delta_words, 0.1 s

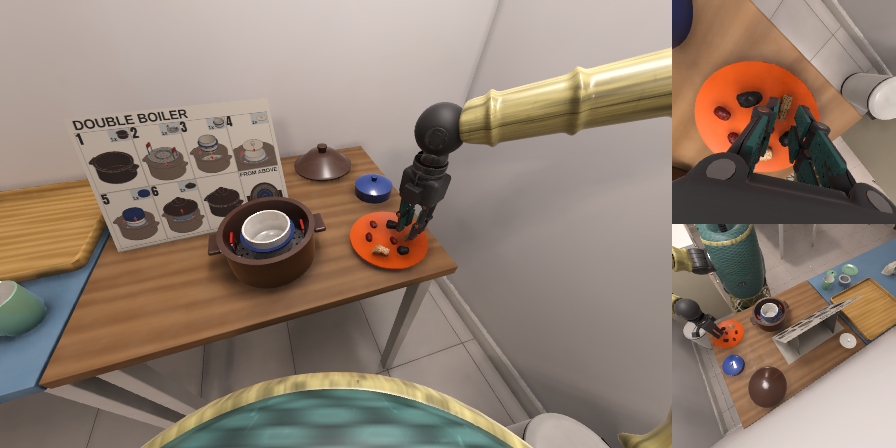R 178 411 422, -1 100 0, 66 1 -75, 23. Head -1 44. Camera 465, 0 69 72, 100 0 0

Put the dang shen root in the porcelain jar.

R right 3 down 23 away 1 tipaway 0
